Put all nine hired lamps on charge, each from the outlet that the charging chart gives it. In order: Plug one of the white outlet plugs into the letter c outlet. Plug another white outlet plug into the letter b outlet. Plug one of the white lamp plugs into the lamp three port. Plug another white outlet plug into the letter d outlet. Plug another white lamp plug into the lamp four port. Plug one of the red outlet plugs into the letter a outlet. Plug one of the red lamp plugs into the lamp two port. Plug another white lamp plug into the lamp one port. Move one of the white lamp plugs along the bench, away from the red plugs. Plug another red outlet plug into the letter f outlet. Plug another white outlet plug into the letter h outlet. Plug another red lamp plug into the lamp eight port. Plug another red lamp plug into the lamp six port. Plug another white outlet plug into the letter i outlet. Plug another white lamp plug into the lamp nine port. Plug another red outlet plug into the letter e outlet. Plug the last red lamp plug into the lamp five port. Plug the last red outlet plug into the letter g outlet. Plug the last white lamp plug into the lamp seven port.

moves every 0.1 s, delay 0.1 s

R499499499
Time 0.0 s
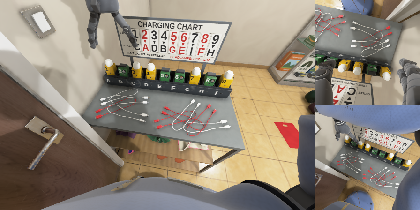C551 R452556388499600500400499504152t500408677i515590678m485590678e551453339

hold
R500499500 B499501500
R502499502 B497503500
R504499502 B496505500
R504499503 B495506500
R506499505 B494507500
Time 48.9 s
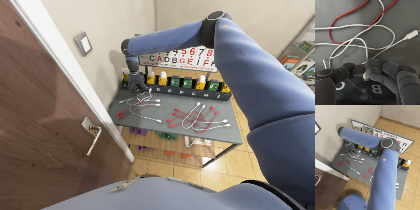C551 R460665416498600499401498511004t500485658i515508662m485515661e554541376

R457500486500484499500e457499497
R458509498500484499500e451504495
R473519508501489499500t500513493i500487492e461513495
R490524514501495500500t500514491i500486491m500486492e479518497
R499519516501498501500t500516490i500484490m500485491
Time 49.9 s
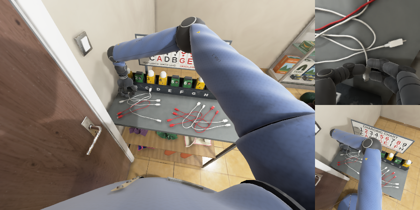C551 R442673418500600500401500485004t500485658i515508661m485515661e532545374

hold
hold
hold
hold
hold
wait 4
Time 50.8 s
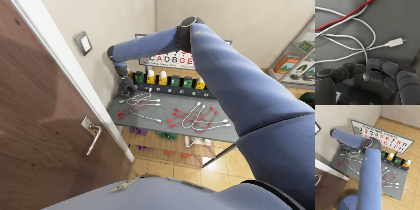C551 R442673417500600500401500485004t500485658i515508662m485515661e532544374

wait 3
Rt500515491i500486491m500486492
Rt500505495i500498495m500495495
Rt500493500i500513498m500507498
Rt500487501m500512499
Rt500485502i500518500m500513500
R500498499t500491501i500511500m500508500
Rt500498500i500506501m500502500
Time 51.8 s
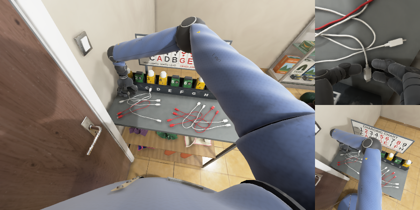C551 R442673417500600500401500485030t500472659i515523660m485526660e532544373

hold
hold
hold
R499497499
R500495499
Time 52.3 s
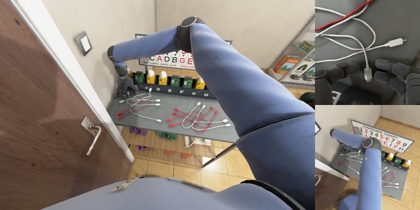C551 R442673417500600500401500485032t500472659i515527660m485527660e532544373

R500490499
R500485499
R500485499
hold
R500497499
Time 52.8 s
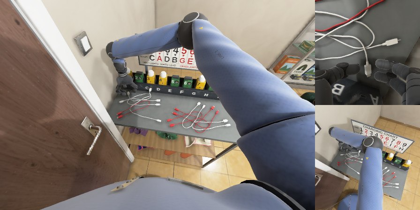C551 R442667417500600500401500485032t500472659i515527660m485527660e533541374

hold
hold
R499499500500493499500
R498499501500485499500
R498498502500484500500
R498498502500488500500
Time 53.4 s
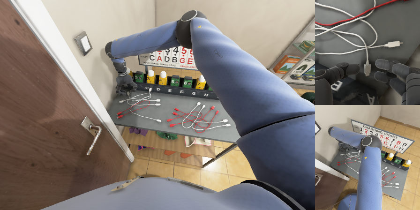C551 R441667418500600500404500472032t500472659i515527660m485527660e531540373

R499499501500493500500
hold
hold
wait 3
R500499498
hold
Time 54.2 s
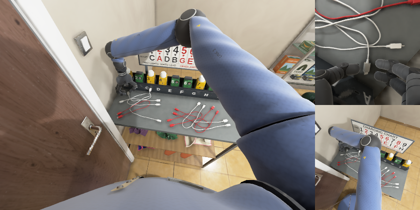C551 R441667419500600500407500463032t500472659i515527660m485527660e530539373

hold
hold
R500506499502500495500t500505500i500495500m500495500
R500513499503500492500
R498513498503500494500t500503499i500499499m500499499
R500510499502500497500t500506498i500496498m500497499
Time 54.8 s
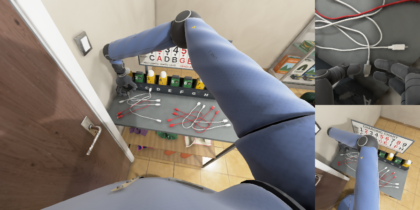C551 R441670418506600502407506463025t500476659i515523660m485523660e525540372

R501505499t500499500i500498500m500499500e492502498
Rt500502499i500495499m500495499e496500499
Rt500498501i500501501m500501501
Ri500501501m500500501
Rt500502501i500497501m500497501
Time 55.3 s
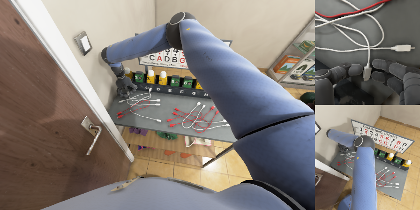C551 R442673418508600503407509463021t500477658i515521660m485521660e522540371

Rt500505500i500495500m500495500
Rt500505500i500495500m500495500
Rt500504500i500495500m500495500
Rt500500501i500495500m500499500
Rt500498500i500495500
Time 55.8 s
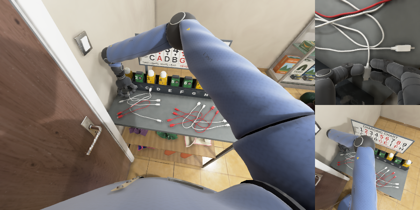C551 R442673419508600503407509463011t500482659i515515660m485516660e522540371

Ri500495500m500501500
Ri500495500
Rt500502499i500500499m500499499
Rt500504499i500500499m500497499
Rt500506500i500498500m500495500
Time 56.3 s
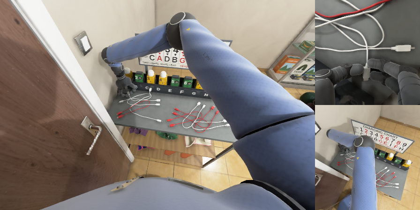C551 R442673419508600503407509463010t500481658i515509660m485516660e522540371

Rt500501500i500499500m500499500
Rt500502499i500498499
Rt500502498
hold
hold
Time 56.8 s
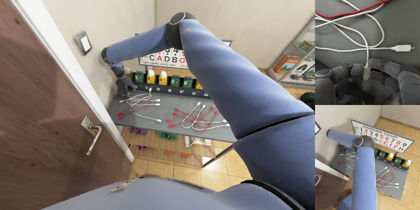C551 R442673419508600504407509463009t500482659i515510660m485516660e522540371

R499501499
R499503499
R501503499
R503502500
R504501500
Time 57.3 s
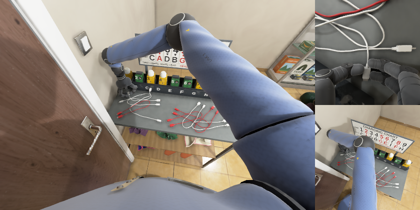C551 R442674419508600503407509463009t500481659i515510660m485516660e522541371

R505500500
R505500500
R503500500
R502500500
hold
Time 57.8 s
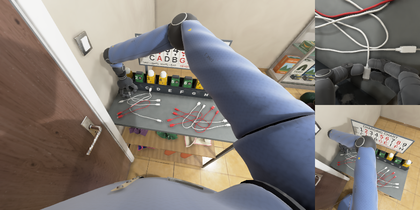C551 R443674419508600503407509463009t500481659i515510660m485516660e524541372

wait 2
Rt500507497i500495498m500495498
R501499499t500512494i500491496m500491496
R501495499t500517490i500487493m500486493
R500489499
R499482497t500516490i500486492
R499479494m500486493
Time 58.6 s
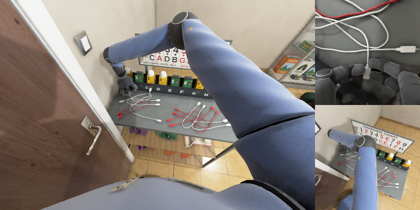C551 R444671419508600504407509463007t500483658i515509660m485516660e525538372

R499486495
R500494498
R500499499
hold
hold
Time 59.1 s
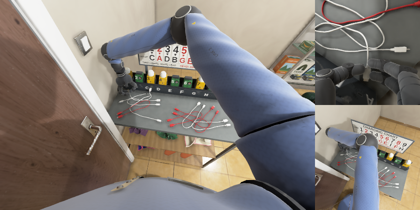C551 R444667418508600504407509463007t500483658i515509660m485515660e526536372

hold
R500487497
R503477494500503500500
R513475486499512501500e523487503
R525480480499522503500
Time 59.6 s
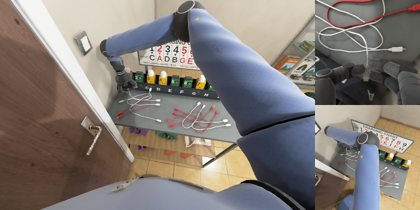C551 R446660415508600503405508471007t500483658i515509660m485515660e531532372

R536489489499528503500e545496507
R538501501499528503500e538498505
R527513512499521502500e522507503
R515521517499512501500
R506516517500505500500
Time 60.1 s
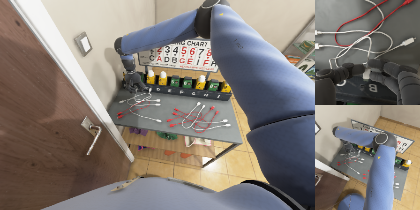C551 R460662416504600500401504510007t500483658i515509660m485515660e547531375

R502508514
R501503507
hold
hold
hold
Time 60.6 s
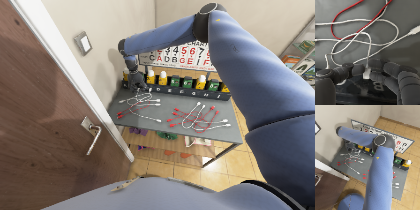C551 R462665420504600500401504512007t500483658i515509660m485515660e547535375

R499499500
R499499501501500500500
R498499503
R499499504
R500499504
R500499504
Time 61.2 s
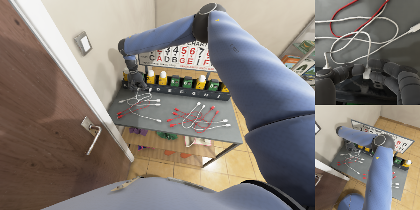C551 R462666422504600500401504512007t500483658i515509660m485515660e546536375

R500499505
R500499506
R501498507
R501498508
R501498509
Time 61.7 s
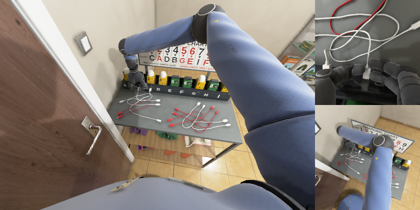C551 R462666424504600500401504512007t500483659i515509661m485515660e545536375

R501499509
R501499510
R499499499
hold
hold
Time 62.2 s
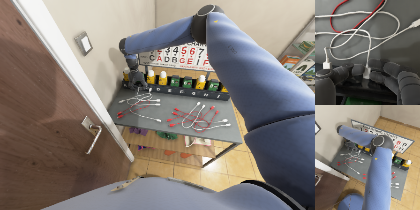C551 R462665426504600501401504512007t500483659i515509660m485515660e546536376

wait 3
R499499499
R499499498
hold
hold
Rt500515491i500488493m500488494
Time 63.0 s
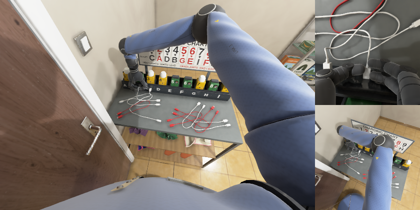C551 R462665424504600501401504512007t500483659i515509661m485515660e546536375

Rt500505496i500499496m500496497
Rt500495499i500511499m500506499
Rt500491500i500514499m500509500
Rt500490501i500515501m500509501
R499498499i500508501
Rt500498501m500502501
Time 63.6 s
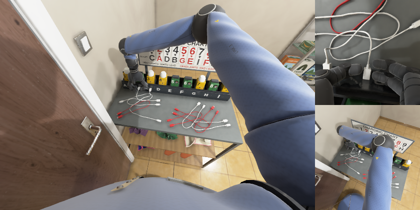C551 R462665424504600501401504512027t500475658i515523660m485524660e546536375

hold
Rt500501500
Rm500499500
R498496494
R496491484
R495485475500491500500
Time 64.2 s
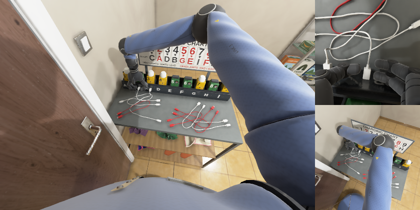C551 R462664423504600501401504512028t500474659i515525660m485524660e547535375

R495481471500477500500
R495480470500466500500e503471496
R496481469500459500500
R499484470499456500500
R502486471499456500500
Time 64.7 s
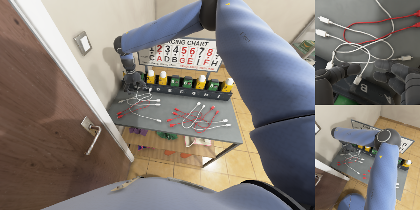C551 R459655407502600503409504459028t500474659i515525660m485524660e550520373

R506489471499456500500e506473494
R509492473499456500500
R511493479499456500500
R513495488499455499500
R514496495499455499500e504480494
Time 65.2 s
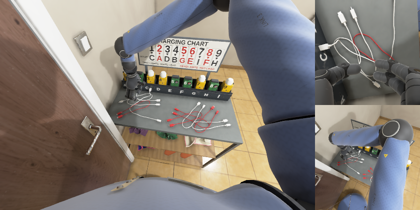C551 R464650395500600504470503405028t500474659i515525660m485524660e554506370

R515497498499455499500e504478493
R515497499499455500500e504482494
R516498499499455500500e504483494
R516498499499455500500e502483493
R515499499500456499500e499484493
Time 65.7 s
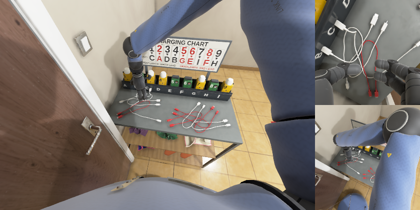C551 R471650394498600502545502411028t500474659i515525660m485524660e556497366

R515499499500456499500e498484493
R515500497499455499500e497486494
R515500497499455500500e496485493
R515501497500455500500
R516502496500455500500
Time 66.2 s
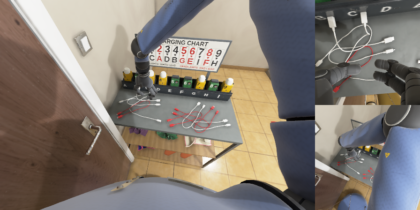C551 R480650393498600500596502474028t500474659i515525660m485524660e554487362

R515503494500455499500
R515504494500455499500e488488493
R515506493500455500500e487489493
R514508493500456500500
R513511493500456500500e494501500
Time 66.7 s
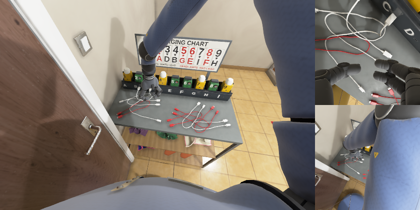C551 R488653391499600499583501556028t500474659i515525660m485524660e549479358

R512515495500456500500e504511507
R510519499501457500500e510520512
R508521503500463500500e511524514
R507521506500471500500e511526514
R506519506501480500500e510525512
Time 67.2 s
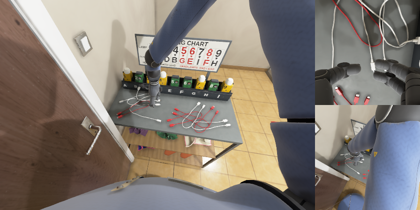C551 R495662390500600500519500598028t500474659i515525660m485524660e550484361

R505517505501491500500e508522510
R503512503e505516507
Re502509504
R500500499
hold
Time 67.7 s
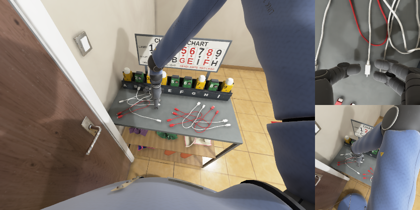C551 R497670392499600500501500600028t500474659i515525660m485524660e554492364

hold
R498503501500499499500m500499500
R498506502t500504498i500496499m500496498
R498506501t500503500i500497500m500496500
R498503499t500504499i500497499m500497499
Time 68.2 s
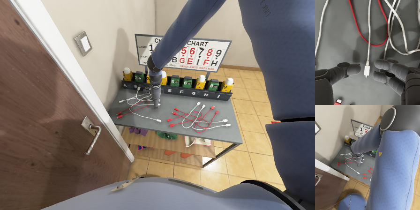C551 R497672393500600500501500600024t500476658i515523660m485522660e552494365

R499501495t500509496i500493497m500493497
R499500491t500499500i500499500m500499500e504505502
R499499489t500503499i500496499m500496499e509507503
R499499489t500506498i500493498m500493498e511508504
R499500489t500499502i500501502m500502502e511509504
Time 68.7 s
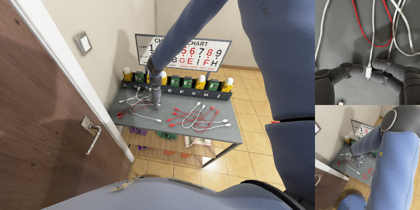C551 R497673390500600500501500600016t500480657i515519659m485518659e554495366

R498500490i500503502e511510504
R499502496t500494503m500506502e505508503
R499503502
R499502503t500499500m500501500
R499500501
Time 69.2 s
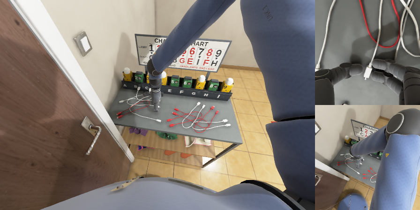C551 R497675388500600500501500600019t500478659i515519660m485520660e557499367

hold
hold
R499499499500506500500
R498500499500512500500
R498500500500509500500
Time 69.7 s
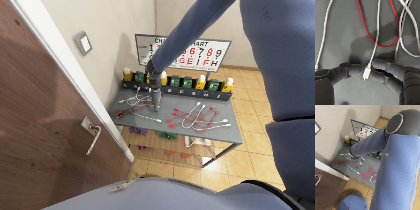C551 R497675388500600500504500600019t500478658i515520660m485520660e558499367

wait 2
Ri500501501
hold
Rt500505501i500496501m500496501
hold
Rt500505500i500495500m500495500
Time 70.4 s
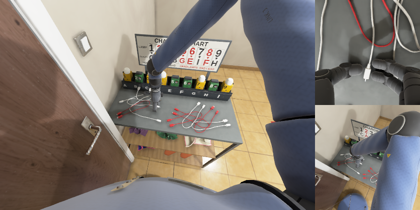C551 R497675388500600500512500599015t500481659i515518660m485518660e559500368

Rt500504500i500495500m500495500
Rt500503500i500495500m500495500
Rt500498500i500495500m500500499
Ri500495500m500501500
Rt500502499i500498499m500497499
